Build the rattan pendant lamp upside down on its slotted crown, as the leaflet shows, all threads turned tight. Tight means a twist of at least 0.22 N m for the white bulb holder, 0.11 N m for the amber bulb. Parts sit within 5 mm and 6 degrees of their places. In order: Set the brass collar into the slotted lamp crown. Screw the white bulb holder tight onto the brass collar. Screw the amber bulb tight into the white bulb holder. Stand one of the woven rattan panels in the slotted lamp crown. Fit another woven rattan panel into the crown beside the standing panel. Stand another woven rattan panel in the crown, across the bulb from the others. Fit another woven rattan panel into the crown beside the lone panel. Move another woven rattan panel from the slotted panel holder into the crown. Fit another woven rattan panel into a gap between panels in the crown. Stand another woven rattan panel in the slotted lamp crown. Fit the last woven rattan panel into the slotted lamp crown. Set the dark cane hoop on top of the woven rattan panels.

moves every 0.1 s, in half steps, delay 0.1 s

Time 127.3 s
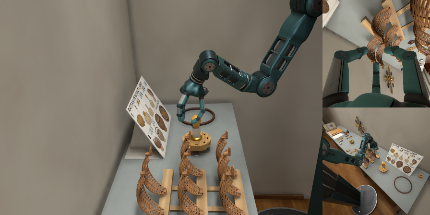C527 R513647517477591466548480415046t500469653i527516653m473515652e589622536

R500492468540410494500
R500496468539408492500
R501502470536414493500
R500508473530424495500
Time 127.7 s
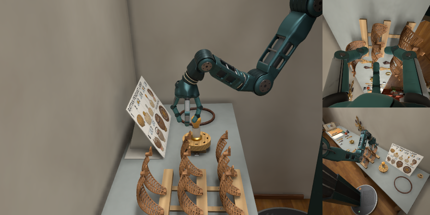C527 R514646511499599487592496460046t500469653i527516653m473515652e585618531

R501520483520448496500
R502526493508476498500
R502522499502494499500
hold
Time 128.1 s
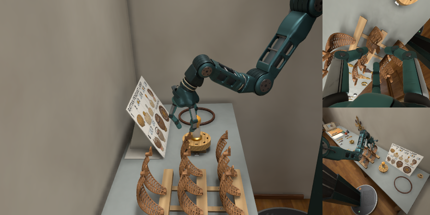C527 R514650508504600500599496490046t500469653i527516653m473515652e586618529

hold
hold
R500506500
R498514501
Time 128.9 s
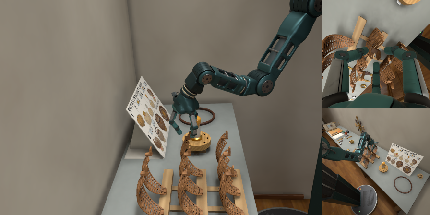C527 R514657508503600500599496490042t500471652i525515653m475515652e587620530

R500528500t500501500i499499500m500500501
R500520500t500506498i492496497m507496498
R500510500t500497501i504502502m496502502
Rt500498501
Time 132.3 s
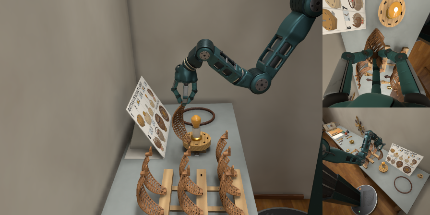C527 R514640550487599500578510438015t500482652i513507652m488507652e588623544

R517500627497552509500
R524502627495554506500
R529502625492558501500
R538504620490560495500
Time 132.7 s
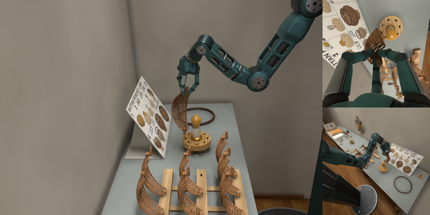C527 R518640577483598501546509412015t500482652i513507652m488507652e589623554

R545508614490562488500
R546510597491558484500
R543512576490552482500
R535514545493542483500
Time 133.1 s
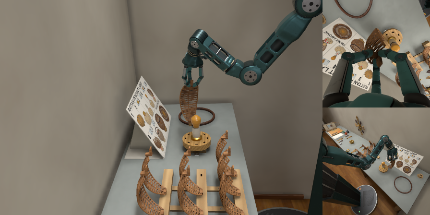C527 R527642596491600499510500401015t500482652i513507652m488507652e587621562

R524516517496532487500
R510516486498518492500
R502518466499508498500
R498518461
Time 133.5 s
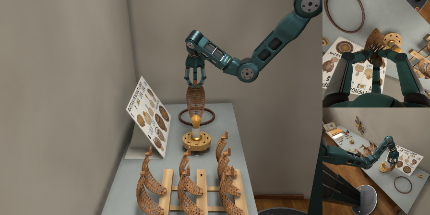C527 R531645598499600497490497401015t500482652i513507652m488507652e585619565

R496516468
R496510482
R498504494499500498500
hold
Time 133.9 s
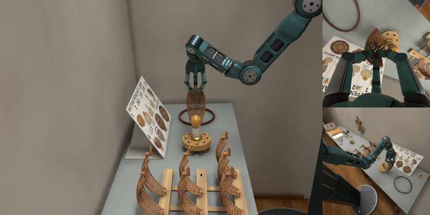C527 R530648592499600497489497401015t500482652i513507652m488507652e586620562

hold
R499502498
R499504496
R501506497
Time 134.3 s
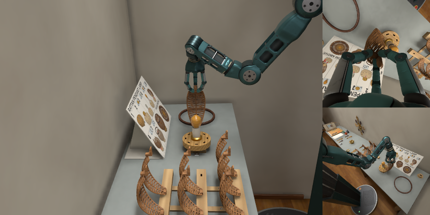C527 R530648592499600497489497401015t500482652i513507652m488507652e586620561

R502506499
R500504500
R500502500
R500502500
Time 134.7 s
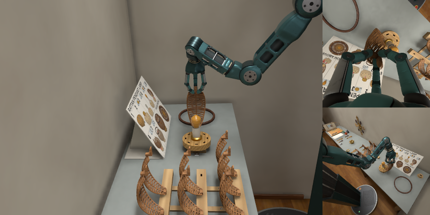C527 R530649592499600497489497401015t500482652i513507652m488507652e586620561

hold
R500502500
R500502500
R500504500
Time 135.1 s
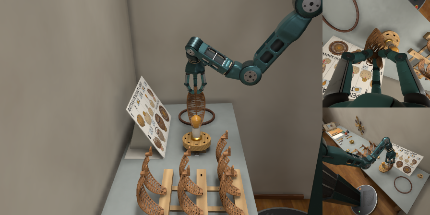C527 R530650592499600497489497401015t500482652i513507652m488507652e586620561

R500506500
hold
hold
hold
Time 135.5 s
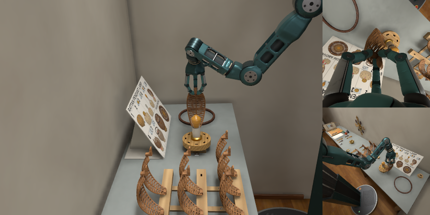C527 R530651592499600497489497401015t500482652i513507652m488507652e586621561

R500510500
R500520500
R500522500t500520490i475485482
R500516500
R500510500
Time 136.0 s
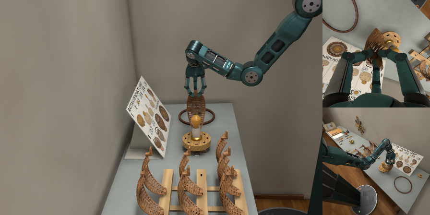C527 R530654592499600497489497401015t500482652i513507652m488507652e588622561

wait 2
Rt500510495i487492492m514492492
Rt500499500i499500500m501500500
Ri501500500m499500500
Rt500499500i501501500m499501500
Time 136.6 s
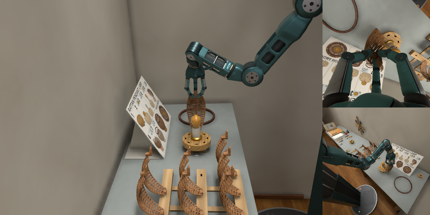C527 R530655592499600497489497401016t500481652i513508652m488507652e588622561

Rt500499500i501501500m499501500
Rt500498500i502501500m498501500
Rt500491500i509505500m489506500
Rt500491500i511506500m488507499
Rt500494500i508505500m491505500
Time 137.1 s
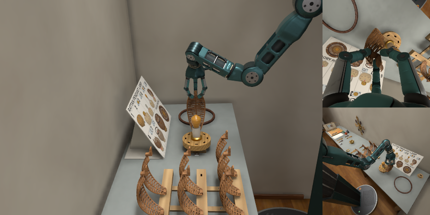C527 R530655592499600497489497401034t500472652i521512652m479512652e588622561

Rt500500501i503502500m497502500
Rt500502500
Rt500502500m501499500
R501490502t500497499i503502500m497501500
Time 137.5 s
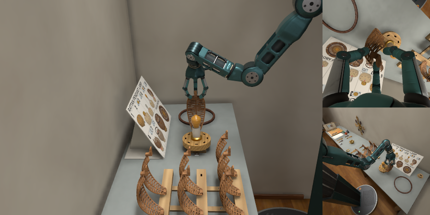C527 R530655592499600497489497401040t500472653i524514652m476514652e588622561

R500472500t500497500
R500456500t500497500
R500448500
R498446492503494501500
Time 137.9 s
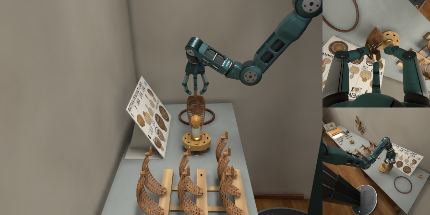C527 R530647592499600497489497401046t500469652i527516652m473516652e585620561

R493446477503482503500
R488454449503468503500
R480466418503456501500
R476480392502450499500
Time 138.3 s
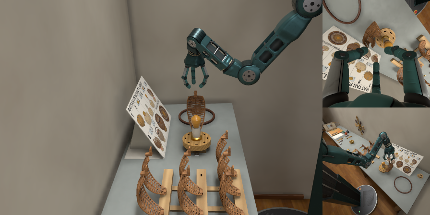C527 R528638582498600499511499401046t500469652i527516652m473516652e583619557

R474490378499448498500
R474500372499446498500
R474504372497446497500
R476506373497448497500
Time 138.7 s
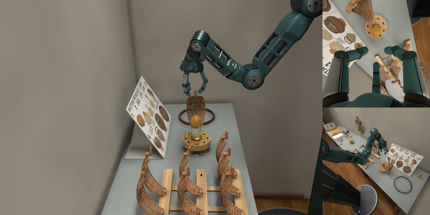C527 R523637555500600498548499412046t500469652i527516652m473516652e583619545

R476508373499448498500
R476510373499448498500
R478510371499450498500
R478512371497452499500
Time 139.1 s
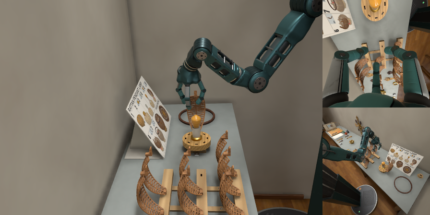C527 R518639528503600499577497436046t500469652i527516652m473516652e583617533

R478514373497452499500
R477514375498454501500
R477516375498454501500
R479518383498458501500
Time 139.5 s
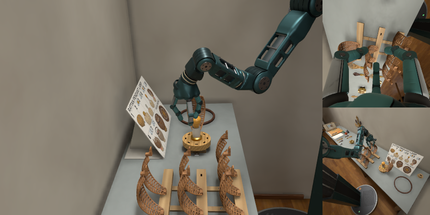C527 R514642501504600500594496467046t500469652i527516652m473516652e581612522

R484520396499466503500
R487520418497474503500
R490522442496482501500
R492524469498490501500
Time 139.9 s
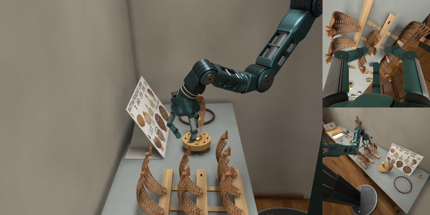C527 R512646482504600500599497487046t500469652i527516652m473516652e580608514

R496526489
R499520498499498503500
R501512502
hold
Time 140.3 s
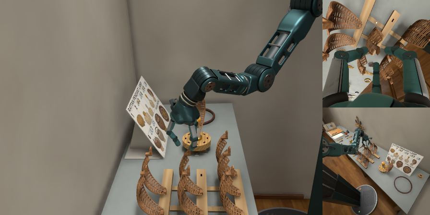C527 R511651480503600500599497490046t500469652i527516652m473516652e581608514

hold
hold
R499506503499500498500
R498514501
R498524501
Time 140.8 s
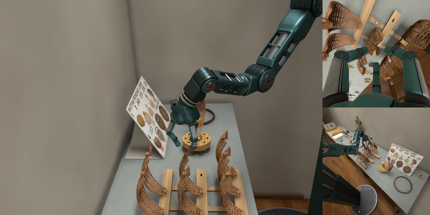C527 R511652481503600500599497490046t500469652i527516652m473516652e580608514

R500532500t500503500i498499500m502499500
R500536500502502499500t500503499i497498499m503498499
R500534500t500509497i488493496m512493496
R500526500500500500500t500502500i498499500m502499500
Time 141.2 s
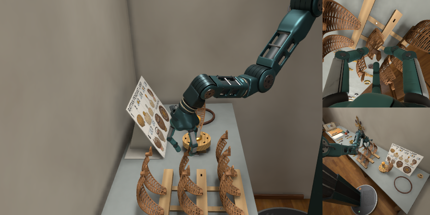C527 R511657481504600500599496489043t500471652i526515652m474515652e581609515

R501518502t500506499i493496498m507496498
R500508500t500497502i504502502m496502502
Rt500498501
R500500500
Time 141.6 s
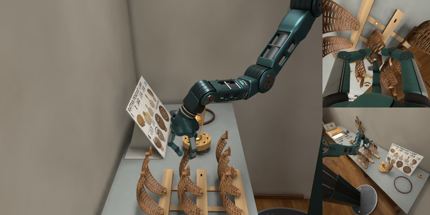C527 R511662481504600500599496489030t500476651i520511651m480511651e581609515

Rt500502500i499500501m501499501
Rt500505500i497498500m504498500
Ri496498500
Rt500504500i496498500m504497500
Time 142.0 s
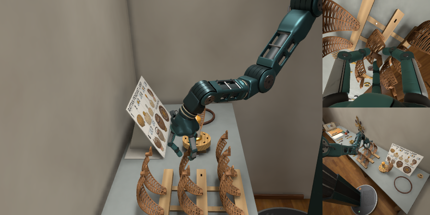C527 R511662481504600500599496489033t500476652i522513652m478512653e581609515

Rt500504500i496498500m504498500
Rt500504500i496498500m504498500
Rt500504500i496498500m504497500
Rt500499500i496498500m504497500
